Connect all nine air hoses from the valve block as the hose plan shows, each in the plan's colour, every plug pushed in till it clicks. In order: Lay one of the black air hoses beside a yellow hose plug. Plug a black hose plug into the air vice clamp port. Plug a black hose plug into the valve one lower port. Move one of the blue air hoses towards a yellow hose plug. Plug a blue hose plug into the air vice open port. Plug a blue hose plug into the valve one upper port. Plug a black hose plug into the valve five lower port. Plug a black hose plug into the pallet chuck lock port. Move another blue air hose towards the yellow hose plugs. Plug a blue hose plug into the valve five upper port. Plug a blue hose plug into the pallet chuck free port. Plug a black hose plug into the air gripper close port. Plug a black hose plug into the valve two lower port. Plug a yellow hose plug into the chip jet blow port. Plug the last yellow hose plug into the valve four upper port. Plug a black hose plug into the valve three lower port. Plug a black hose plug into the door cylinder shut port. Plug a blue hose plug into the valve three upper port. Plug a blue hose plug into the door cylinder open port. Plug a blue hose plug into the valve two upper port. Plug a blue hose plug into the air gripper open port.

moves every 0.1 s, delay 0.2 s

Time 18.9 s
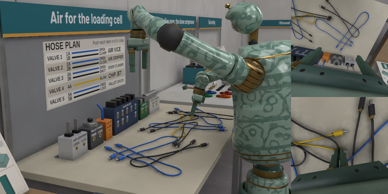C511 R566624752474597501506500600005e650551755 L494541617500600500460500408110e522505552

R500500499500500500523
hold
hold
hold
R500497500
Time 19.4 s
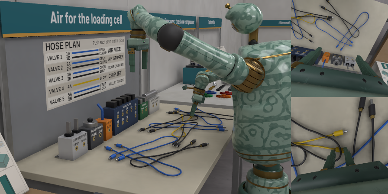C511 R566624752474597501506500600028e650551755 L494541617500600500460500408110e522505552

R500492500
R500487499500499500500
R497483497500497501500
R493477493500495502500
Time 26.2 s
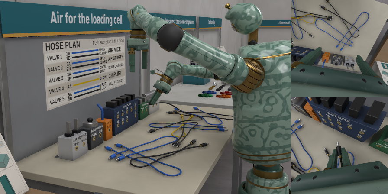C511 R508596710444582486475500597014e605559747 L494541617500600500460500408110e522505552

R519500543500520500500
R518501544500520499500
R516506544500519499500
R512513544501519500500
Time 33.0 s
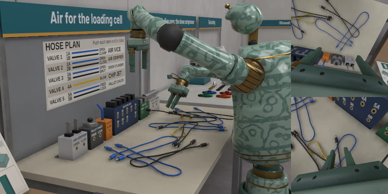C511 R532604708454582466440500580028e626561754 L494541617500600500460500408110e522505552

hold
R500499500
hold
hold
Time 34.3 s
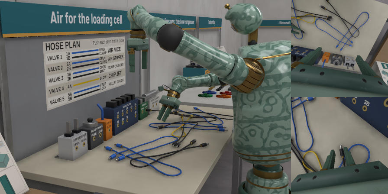C511 R517619694455582465440500580028e607570745 L494541617500600500460500408110e522505552

R501509500
R500508500
R500508500
R501507500
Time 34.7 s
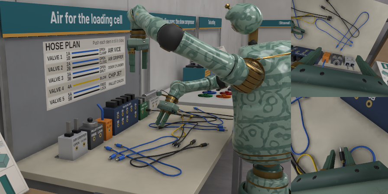C511 R516624694454582466440500580028e607572744 L494541617500600500460500408110e522505552

R501507500
hold
hold
hold
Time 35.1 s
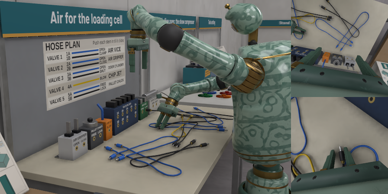C511 R516627694454582466440500580028e607574743 L494541617500600500460500408110e522505552

hold
hold
R500502500
R500503500
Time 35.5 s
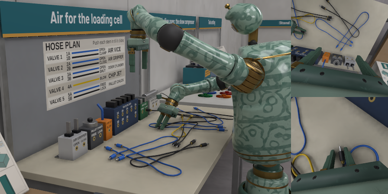C511 R516627694454582466440500580028e607574743 L494541617500600500460500408110e522505552

hold
hold
R499501501500500499510
R498499503
R497499504500500500500
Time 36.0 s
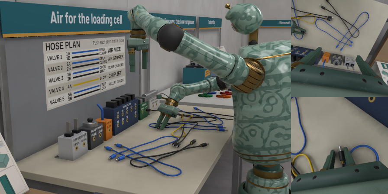C511 R516627694454582466440500580028e607574743 L494541617500600500460500408110e522505552

hold
hold
R501499499500500500489
hold
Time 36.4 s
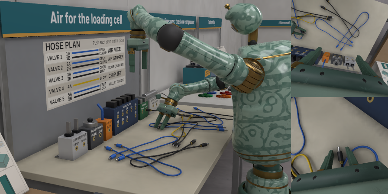C511 R515627695454582466440500580038e607573743 L494541617500600500460500408110e522505552

hold
hold
R501499501
R503500503
R506500504
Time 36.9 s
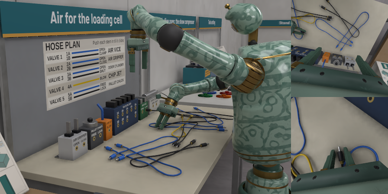C511 R516627695454582466440500580027e607573743 L494541617500600500460500408110e522505552

R508500505
R508500505
R505500503
hold
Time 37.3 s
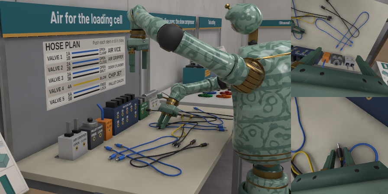C511 R518627697454582465440500580027e610573744 L494541617500600500460500408110e522505552

R501500500
hold
hold
hold
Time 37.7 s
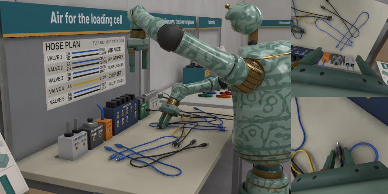C511 R518627697454582465440500580027e610573745 L494541617500600500460500408110e522505552

R501498500500500500492
R500496500500500500487
hold
hold
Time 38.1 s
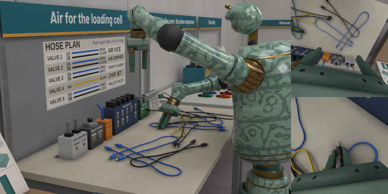C511 R519626697454582465440500580015e610573745 L494541617500600500460500408110e522505552

R500500500
R500501500
R501503500
R501503499
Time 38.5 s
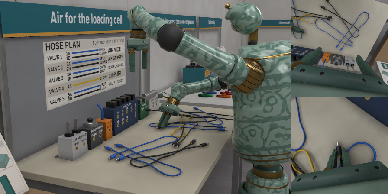C511 R518626697454582465440500580015e610573745 L494541617500600500460500408110e522505552

hold
hold
hold
R500501500500500500492
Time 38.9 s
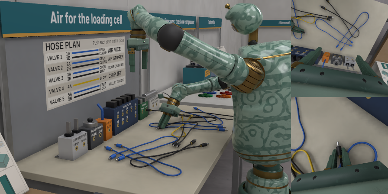C511 R518627697454582465440500580015e610573745 L494541617500600500460500408110e522505552

R500501500500500500492
R501501500500500500493
hold
R499496500500501499500
R497487498500504499500
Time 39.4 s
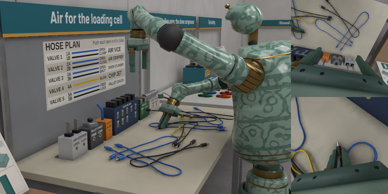C511 R518627697454581465440500580014e610573745 L494541617500600500460500408110e522505552

R493473496500507500500
R490461494500509500500
R485455492500512500500
R482456489500516500500
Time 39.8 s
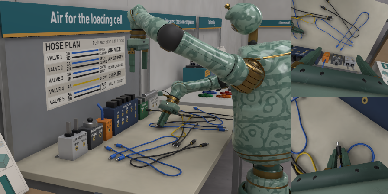C511 R516617696451582469447500585014e608570745 L494541617500600500460500408110e522505552

R479463485500518500500
R477472483500519500500
R477482482501519500500
R477490480501520500500
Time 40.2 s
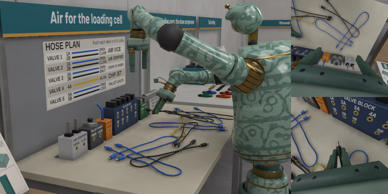C511 R507601690445582482470501595014e597564741 L494541617500600500460500408110e522505552

R477496480500520500500e467492476
R477499480500519500500e467485475
R476501480500519500500e467480472
R476504480500519500500e467480468
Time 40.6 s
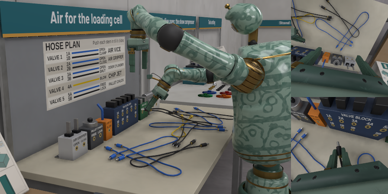C511 R499599682443582497495501600014e583560731 L494541617500600500460500408110e522505552

R474511482500519500500e469483464
R471521485501518500500e471487459
R470528489501515500500e475493457
R473531494500512501500e481500460
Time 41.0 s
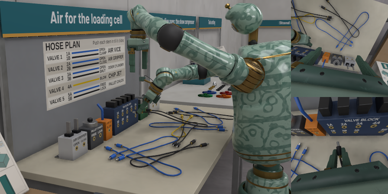C511 R488603674445582513523500597014e569553715 L494541617500600500460500408110e522505552

R478528497499508501500e487504466
R485523498500505500500e492505473
R491514499500503500500e495503482
R497506500
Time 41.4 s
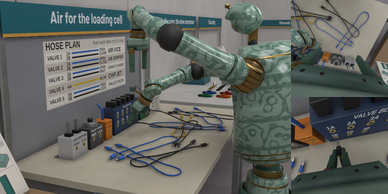C511 R477614672447582522538500593014e564554700 L494541617500600500460500408110e522505552

hold
R501500500
hold
hold
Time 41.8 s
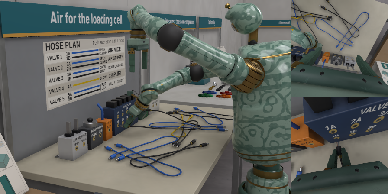C511 R475617672447582523540500592014e563554698 L494541617500600500460500408110e522505552

hold
hold
hold
hold
R498499501501500503500
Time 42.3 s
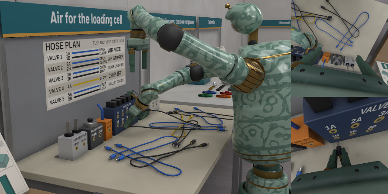C511 R475617672447582523540500592014e563554698 L494541617500600500460500408110e522505552

R495499502502500505500e499498499
R494499503e498496497
R493499503e498497495
R493499503e498500494
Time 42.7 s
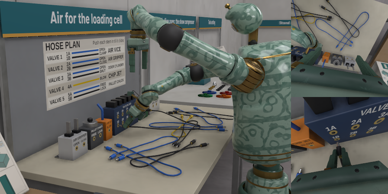C511 R473617672444579524540500592014e563554697 L494541617500600500460500408110e522505552

R493499504e499501493
R492499504
R491499505
R490500505
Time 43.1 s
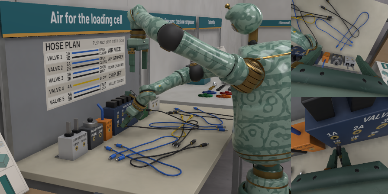C511 R471617673445580524539500592014e562554694 L494541617500600500460500408110e522505552

R490500505501500502500
R489500506
R489500506
R492499505
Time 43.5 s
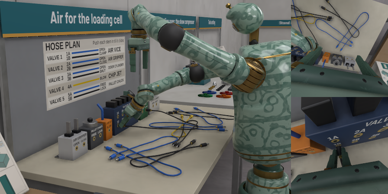C511 R468617674445580524540500592014e562555691 L494540616500600500460500408110e522505552

hold
R492499505501500503500
hold
hold
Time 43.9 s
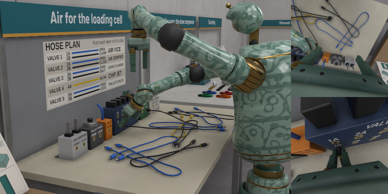C511 R468617674445580524540500592014e562555691 L494540616500600500460500408110e522505552

R496499503
R499499501501500502514
R499499501501500502500
hold
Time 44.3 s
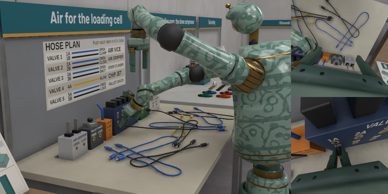C511 R468617674444579524540500592016e562555692 L493541617500600500460500408110e522505552

hold
R501498499
R502494499
R504488499
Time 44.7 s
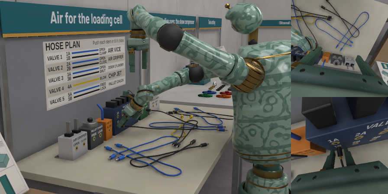C511 R468617674443578524540500592028e562555692 L494541617500600500460500408110e522505552

R511485499500498500500
R520485498500496499500
R533480498499493498500
R544475499499490497500
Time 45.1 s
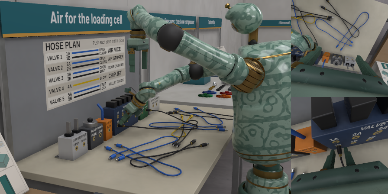C511 R472612674442578523537500593028e563550700 L494541617500600500460500408110e522505552

R548475506498483494500
R544481513498476492500
R535488519499471491500
R528494523499469490500
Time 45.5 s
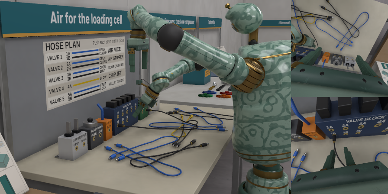C511 R490602677444583508514500599028e572540721 L494541616500600500460500408110e522505552

R522497525500469490500
R519499526501470491500
R518500527502470491500
R517500528503469492500
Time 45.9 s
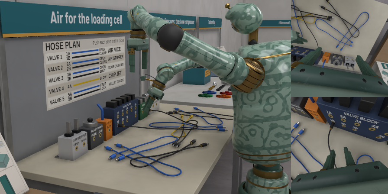C511 R500601687457589488471499596028e583538734 L494541617500600500460500408110e522505552

R517500529504470492500
R517501530505470493500
R517501532506470493500
R514503534506471494500
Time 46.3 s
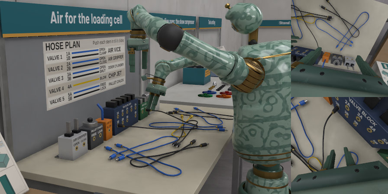C511 R508601701478595478429500570028e587536738 L494541617500600500460500408110e522505552

R507506539506474495500
R500509541505479497500
R495510535504488498500
R493509525502494499500
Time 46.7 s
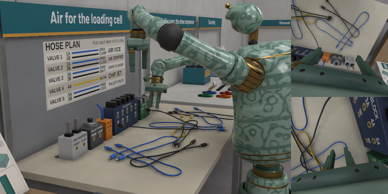C511 R510604716490597479410500545028e586536737 L494541617500600500460500408110e522505552

R495505514501498500500
hold
hold
hold
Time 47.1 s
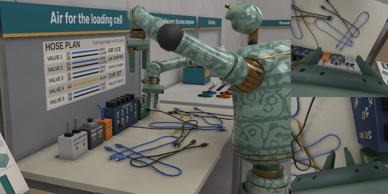C511 R507606723492598480408500540028e583538735 L494541617500600500460500408110e522505552

R499506497501500500497
R497515493500500500494
R495525488500500500500
R494531486
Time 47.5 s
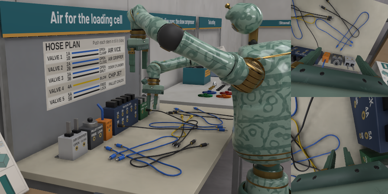C511 R507609721492598481408500540022e582540734 L494541617500600500460500408110e522505552

R495532487
R496528490
R498521494
R500514498500500501497
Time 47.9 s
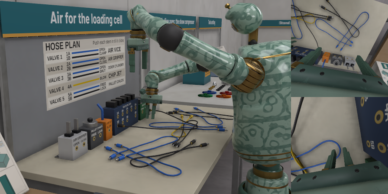C511 R504623716492598481408500540022e579548730 L494541617500600500460500408110e522505552

R501510500
R501507500
R500504500
hold
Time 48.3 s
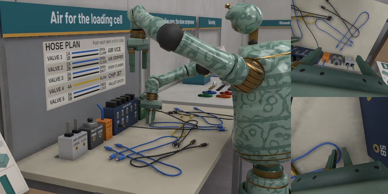C511 R504627716491598481408500540019e578551729 L494541617500600500460500408110e522505552

hold
R500501500500500500481
hold
R501501499
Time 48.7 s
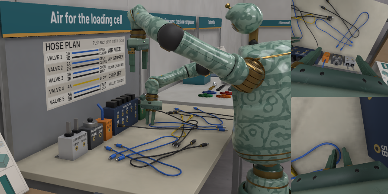C511 R504627716491598481408500540005e578551729 L494541617500600500460500408110e522505552

hold
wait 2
R501491499
R501480499
R501469500500501500500
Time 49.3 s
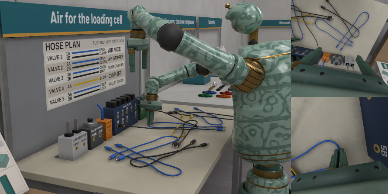C511 R504626716491598481408500540005e578550729 L494541617500600500460500408110e522505552

R502462499500502500500
R503458498499504500500
R504455498498507500500
R506452497497510501500
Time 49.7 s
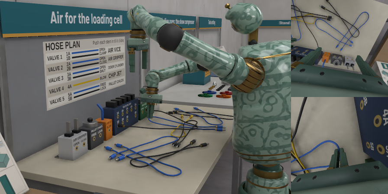C511 R505614715490598481409499542005e581541733 L494541617500600500460500408110e522505552

R507450496496512502500
R508448495496513502500
R508448495496513502500
R508448496496513503500
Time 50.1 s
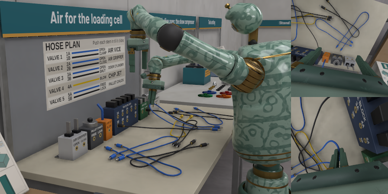C511 R507594714485597479417500555005e588531738 L494541617500600500460500408110e522505552

R508449496496513503500
R508448496497513503500
R508448496497513502500e515475501 Le500500500
R507448496497513503500e514475500
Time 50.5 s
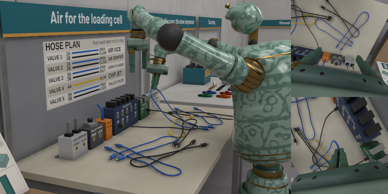C511 R511570712476594477430499572005e595521742 L494541617500600500460500408110e522505552

R507449496497513503500
R507450496498512503500
R507452497498511503500
R506457497498509503500
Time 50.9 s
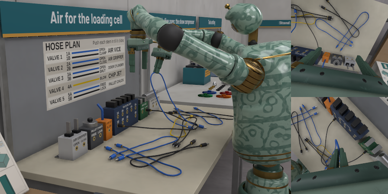C511 R514551711469593479444500583005e601511741 L494541617500600500460500408110e522505552

R504462498499507502500
R502468499499504501500
R501472499500502501500
R501476499500501500500
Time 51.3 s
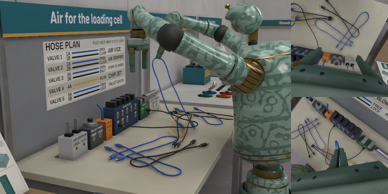C511 R516533710463591481454500589005e603505739 L494541617500600500460500408110e522505552

R501478500500501500500
R501480500
R500481500
R500481500
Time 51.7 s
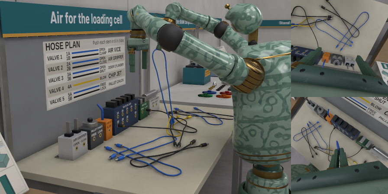C511 R516524710463591481456500590005e602500736 L494541617500600500460500408110e522505552

R500480499
R501477500
R501474500
R501474500
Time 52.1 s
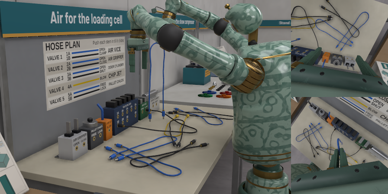C511 R516516710463591481456500590005e601496732 L494541617500600500460500408110e522505552

R500477499
R500486499
R500494500
hold
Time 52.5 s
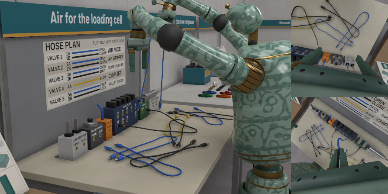C511 R516506710462591481456500590005e599492727 L494541617500600500460500408110e522505552

R501499500
hold
hold
hold
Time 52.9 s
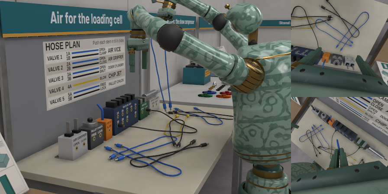C511 R516505710462591481456500590005e599492726 L494541617500600500460500408110e522505552

hold
hold
hold
hold
